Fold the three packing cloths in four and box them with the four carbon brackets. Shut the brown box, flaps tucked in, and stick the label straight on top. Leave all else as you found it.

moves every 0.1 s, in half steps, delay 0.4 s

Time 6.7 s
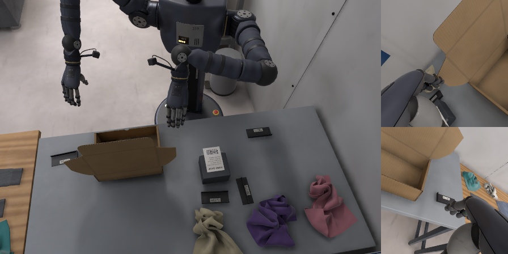C561 R386752433500600500485500401096t515488623i521606624m504606625r487607622l472604602e398644509 L490723391500600500515500599096t515512623i521394624m504394625r487393622l472396602e573692415

hold
L508498502
L521494502500498500500
L539488501
L555482502500496500500
L568478502500496500500
L579476503500494500500
L585474504500494500500
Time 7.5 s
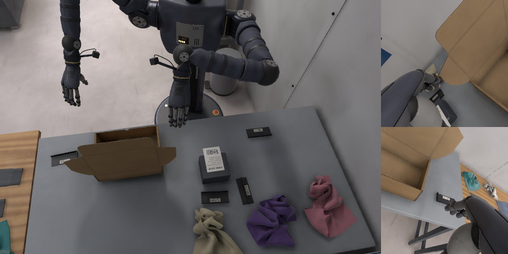C561 R385752433500600500485500401096t515488623i521606624m504606625r487607622l472604602e398644509 L492722392500600500515500599096t515512623i521394624m504394625r487393622l472396602e575692415

L586472506500494500500e573492529
L587474505501494498500e571492532
L587474505501494498500e570498534
L587474505500494500500e567502537
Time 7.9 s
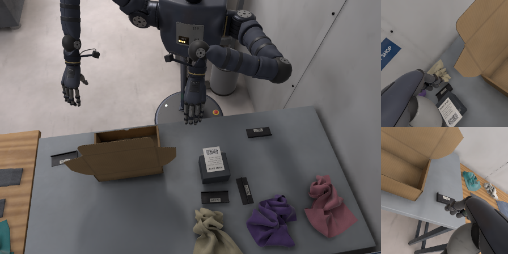C561 R386752433500600500485500401096t515488623i521606624m504606625r487607622l472604602e398645509 L505718392500600500511500599096t515512623i521394624m504394625r487393622l472396602e587692418

L585472504500494500500e565500541
L585474504503494499500e561498543
L585474504503494499500
L587474505500494500500
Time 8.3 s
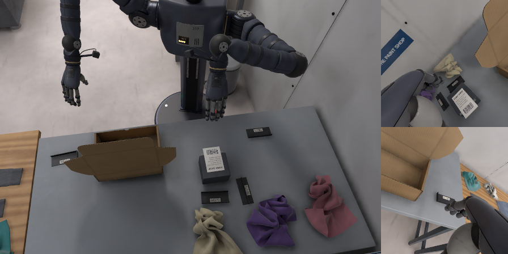C561 R386752433500600500485500401096t515488623i521606624m504606625r487607622l472604602e398645509 L526712393500600500506500600096t515512623i521394624m504394625r487393622l472396602e602691424

L587474505500494500500
L586472506500494500500
L585474504501494498500
L585474504501494498500
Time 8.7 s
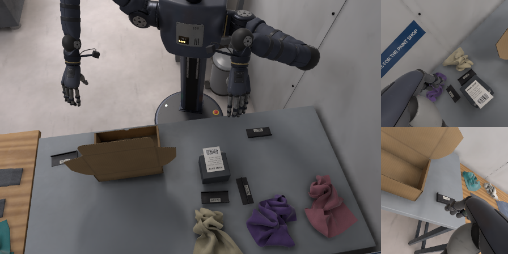C561 R386752433500600500485500401096t515488623i521606624m504606625r487607622l472604602e398644509 L544706394500600500502500600096t515512623i521394624m504394625r487393622l472396602e615691433

L585474504500494500500
L587474505500494500500
L587474505500494500500
L585472504500494500500
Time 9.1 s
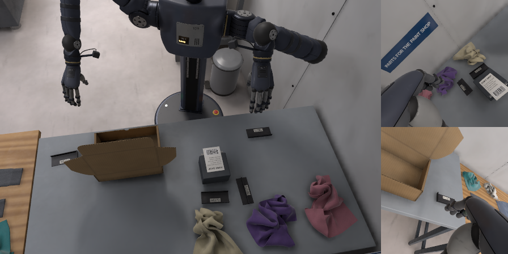C561 R386752433500600500485500401096t515488623i521606624m504606625r487607622l472604602e398644509 L563701395500600500498500600096t515512623i521394624m504394625r487393622l472396602e626693444

L585472504501494498500
L585474504499494497500
L585476504498494499500
L580476506500494500500
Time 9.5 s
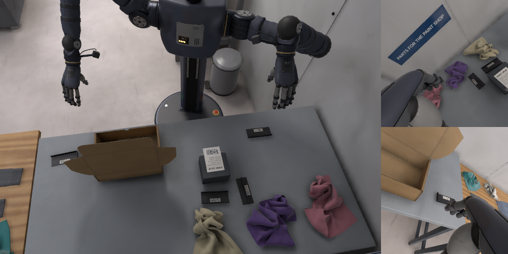C561 R386752433500600500485500401096t515488623i521606624m504606625r487607622l472604602e398644509 L579696395499600500494500600096t515512623i521394624m504394625r487393622l472396602e633695453

L572478504500494500500e510496525
L556482503
L541486502501496498500
L523492502501498498500
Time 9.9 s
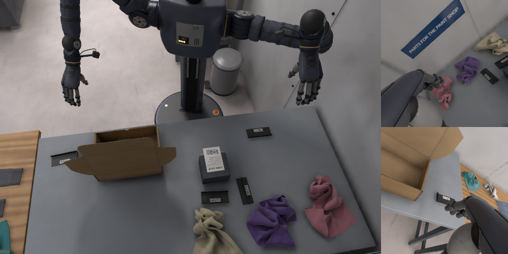C561 R386752433500600500485500401096t515488623i521606624m504606625r487607622l472604602e398644509 L599689396500600500489500599096t515512623i521394624m504394625r487393622l472396602e637697461

L509498500
hold
hold
hold
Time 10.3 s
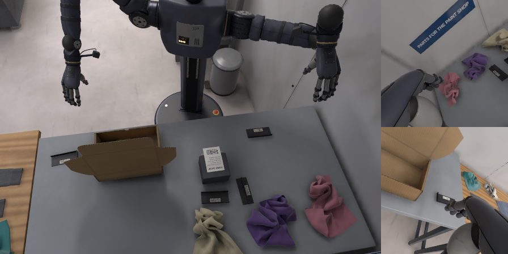C561 R386752433500600500485500401096t515488623i521606624m504606625r487607622l472604602e398645509 L610686397500600501486499599096t515512623i521394624m504394625r487393622l472396602e639696464

hold
R498496495497500501500
R492490485491500500500
R486484473486500502500
R482480464480500504500
R476474457475500506500
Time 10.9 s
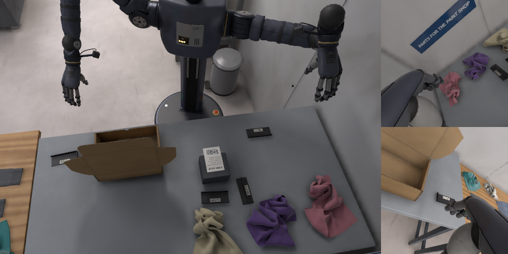C561 R386752433500600500485500401096t515488623i521606624m504606625r487607622l472604602e398645509 L611686397500600500486500599096t515512623i521394624m504394625r487393622l472396602e639696465

R468466451470502507500e463536531
R459458447467504508500
R448454448464508509500
R439450448463512511500e456564534
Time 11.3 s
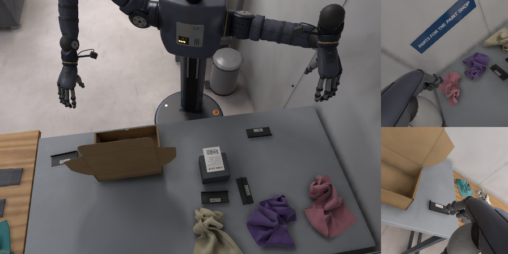C561 R383749427499600491486490402096t515488623i521606624m504606625r487607622l472604602e395647511 L611686397500600500486500599096t515512623i521394624m504394625r487393622l472396602e639696465

R431448451463518513500e455574534
R423450458465524512500e455582529
R417456466470528512500e455588523
R410466474476532508500e458598517
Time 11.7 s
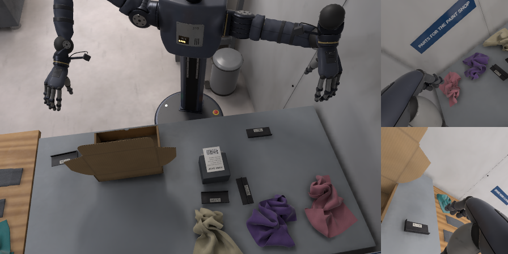C561 R373739414491593465483463408096t515488623i521606624m504606625r487607622l472604602e387656517 L611686397500600500486500599096t515512623i521394624m504394625r487393622l472396602e639696465

R408480484484534506500e463604508
R413498491492534503500e468610498
R420516494500532500500e474610485
R428530496509528495500e481608475 L500500500
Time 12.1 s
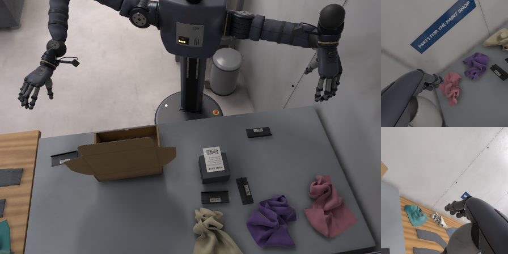C561 R355728405475581447472442424096t515488623i521606624m504606625r487607622l472604602e378672523 L611686397500600500486500599096t515512623i521394624m504394625r487393622l472396602e639696465

R440542495517522493500
R454554493522514491500e495598460
R468562489527506491500e501588452
R482564482529498490500e508582444
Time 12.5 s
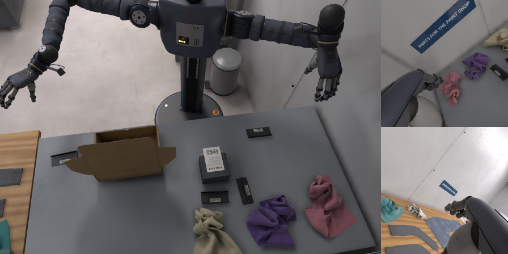C561 R336728403463579451455439435096t515488623i521606624m504606625r487607622l472604602e371694523 L611686397500600500486500599096t515512623i521394624m504394625r487393622l472396602e639696465

R498566477530490488500e512574439
R514568471530482488500e517566437
R528564465528476489500e521558435
R540558459526470488500e524546434
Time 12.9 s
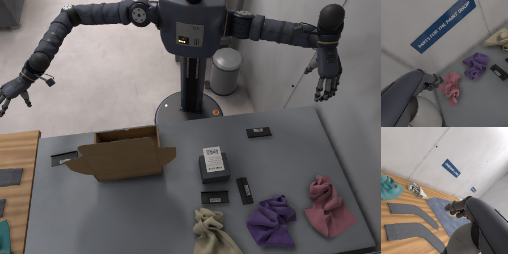C561 R327741402466589469445454430096t515488623i521606624m504606625r487607622l472604602e370715515 L611686397500600500486500599096t515512623i521394624m504394625r487393622l472396602e639696465

R550552458524464487500e526538433
R556544458520460487500e526530437
R560536460517460488500e527524440
R558526464514460489500e526516442
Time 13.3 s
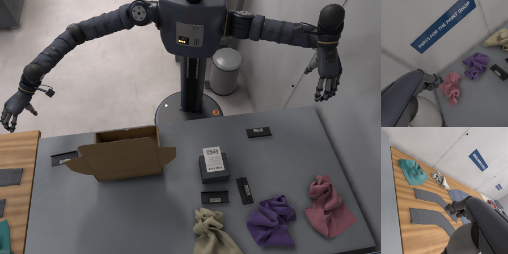C561 R332755396478596485453476415096t515488623i521606624m504606625r487607622l472604602e373730502 L611686397500600500486500599096t515512623i521394624m504394625r487393622l472396602e639696465

R555518469511460492500e525510450
R553512474508462493500e522504455
R548508479506466492500e520502459
R542506483505470494500
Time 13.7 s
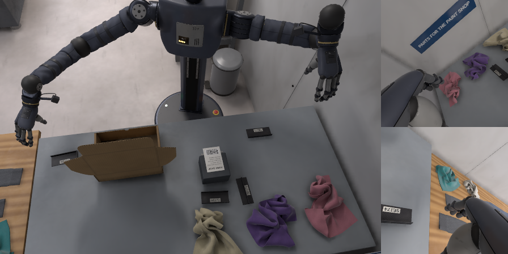C561 R342764388489599494474491404096t515488623i521606624m504606625r487607622l472604602e379736488 L611686397500600500486500599096t515512623i521394624m504394625r487393622l472396602e639696465

R537502484503472495500
R529500487502476496500
R522500491501482498500
R516498494501490498500
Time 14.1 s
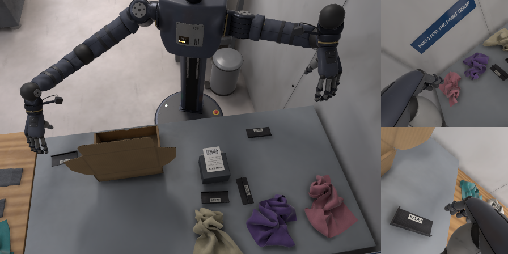C561 R354767383496600499502499400096t515488623i521606624m504606625r487607622l472604602e383738477 L611686397500600500486500599096t515512623i521394624m504394625r487393622l472396602e639696465

R510498498501494498500
R503500499
hold
hold
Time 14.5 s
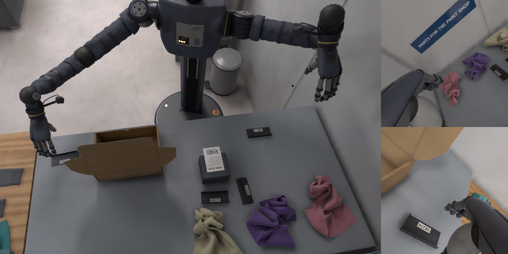C561 R361767380499600500520500402096t515488623i521606624m504606625r487607622l472604602e386737472 L611686397500600500486500599096t515512623i521394624m504394625r487393622l472396602e639696465

hold
R500502500t500505501i500495501m500494500r500494500l500496502
R500506500t500512501i500488501m500488500r500488500l500491505
R500512500t500511501i500487501m500488500r500488500
R500516500t500513500i500488500m500488500r500488500l501494503
R500520500t500512500i500489500m500488500r500488500l501491503
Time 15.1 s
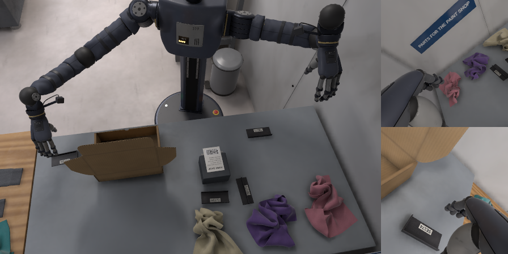C561 R362767379500600500522500402096t515488623i521606624m504606625r487607622l472604602e386736471 L611686397500600500486500599096t515512623i521394624m504394625r487393622l472396602e639696465

R500522500t500512500i500489500m500488500r500488500l501490502
R500522500t500512500i500489500m500488500r500488500l500490501
R500522500t500511500i500489500m500488500r500488500l500487500
R500524500t500510500i500488500m500488500r500488500l500488500
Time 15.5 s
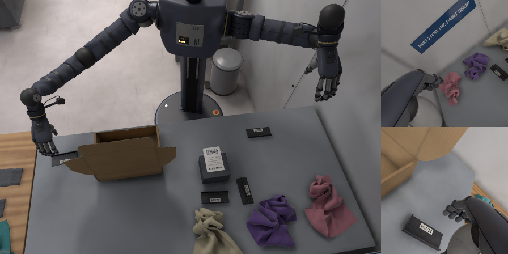C561 R362769379500600500522500402076t515501624i521591626m504593625r488593622l472596607e387737472 L611686397500600500486500599096t515512623i521394624m504394625r487393622l472396602e639696465

R500524500t500509500i500494500m500493500r500495500l500488500
R500522500t500507500i500494500m500495500r500495500l500495500
R501522498t500503500m500497500r500497500l500496500
R501522498500498500500t500499500i500498500m500499500
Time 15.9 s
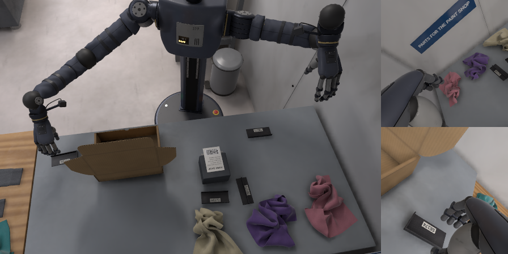C561 R362774379500600500522500402047t515516624i521577626m504577625r488577622l473582609e387739472 L611686397500600500486500599096t515512623i521394624m504394625r487393622l472396602e639696465

R501522498t500505499i500496499m500498499l500499500
R500522500t500502500i500499500m500499500
R500524500t500504499i500498499
R500524500t500499500i500501500
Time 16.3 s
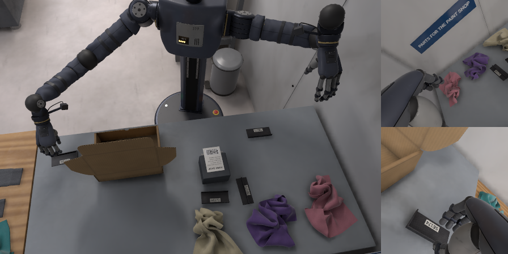C561 R362779379500600500522500402029t515525625i521568626m504569625r488569622l473571609e388741472 L611686397500600500486500599096t515512623i521394624m504394625r487393622l472396602e639696465

R500522500i500501500
R500522500
R501522498
R501520498
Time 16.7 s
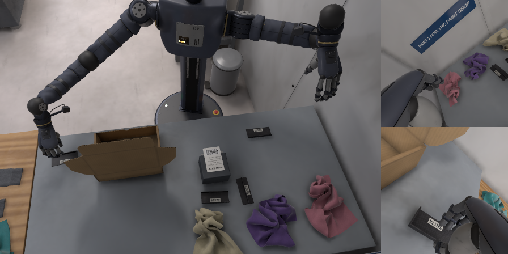C561 R362784379500600500523500403025t515527624i521566625m504568625r488568622l473570609e389742471 L611686397500600500486500599096t515512623i521394624m504394625r487393622l472396602e639696465

R500516500
R500512500
R500510500
hold
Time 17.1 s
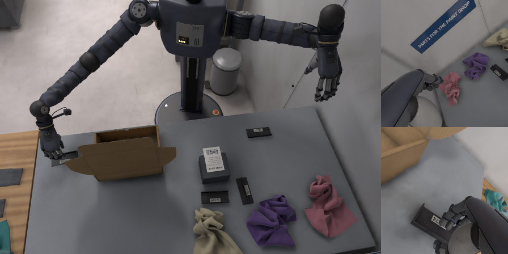C561 R362789379500600501523500403026t515526624i521567625m504568625r488568622l473570609e390743471 L611686397500600500486500599096t515512623i521394624m504394625r487393622l472396602e639696465

hold
hold
R500500500
R500504500
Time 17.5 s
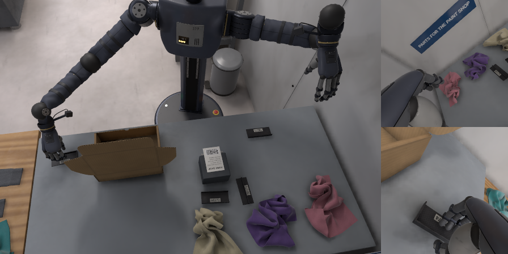C561 R362792378500600500523500403026t515526624i521567625m504568625r488568622l473570609e391744470 L611686397500600500486500599096t515512623i521394624m504394625r487393622l472396602e639696465

R500506500
R500506500
R500506500
R500506500
R500506500
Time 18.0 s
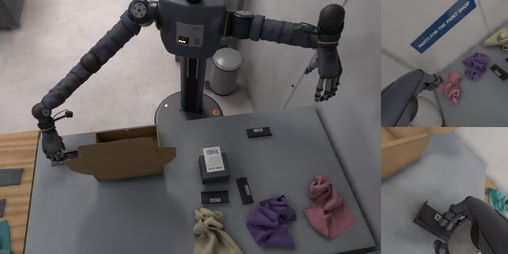C561 R362793378500600500523500403026t515526624i521567625m504568625r488568622l473570609e391744470 L611686397500600500486500599096t515512623i521394624m504394625r487393622l472396602e639696465

R500504500
R500504500
R500506500
R499508502
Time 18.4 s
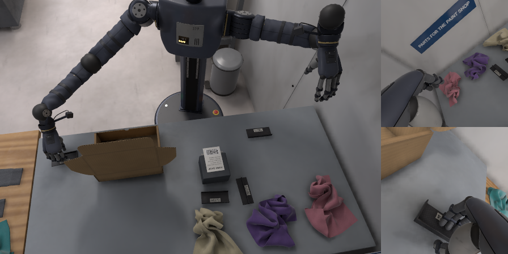C561 R362794378500600500523500403026t515526624i521567625m504568625r488568622l473570609e391744470 L611686397500600500486500599096t515512623i521394624m504394625r487393622l472396602e639696465

R499510502500498500500
hold
R500502500
Ri500502500
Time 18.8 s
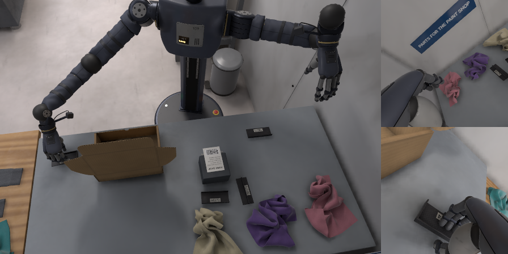C561 R362794378500600500523500403026t515526624i521567625m504567625r488568622l473570609e392744470 L611686397500600500486500599096t515512623i521394624m504394625r487393622l472396602e639696465

Ri500502500
R500502500500502500500i500502501
hold
hold
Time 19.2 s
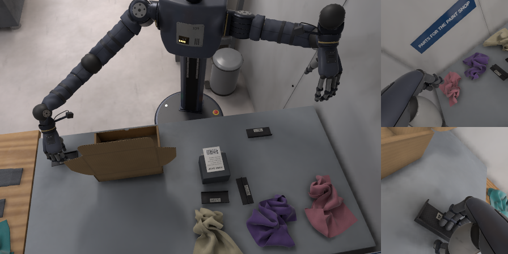C561 R362794378500600500523500403026t515526624i521567625m504567625r488568622l473570609e392744470 L611686397500600500486500599096t515512623i521394624m504394625r487393622l472396602e639696465

R498502504t500504500i500495500m500495500r500495500l500495500
R498500504
Ri500494500m500495500r500495500l500495500
Rt500503500i500494500m500495500r500495500l500495500
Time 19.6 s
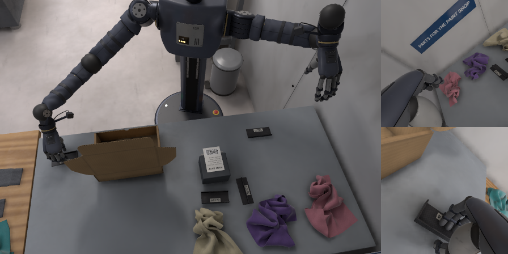C561 R362794378500600500523500403026t515526624i521567625m504567625r488568622l473570609e392745470 L611686397500600500486500599096t515512623i521394624m504394625r487393622l472396602e639696465

Rt500503500i500494500m500495500r500495500l500495500
Ri500494500m500495500r500495500l500495500
Rt500503501i500494500m500495500r500495500l500495500
Rt500504501i500493500m500495500r500495500l500495500
